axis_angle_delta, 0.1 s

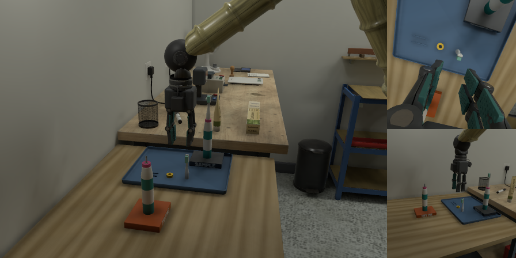R 758 -272 156, 0 0 -100, -96 27 0, 40. Camera 793 611 514, -8 -93 -35, -100 8 1

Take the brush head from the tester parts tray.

position: -1.7 -2.7 -2.6; rotation: -0.84 0.55 0.04 0.3
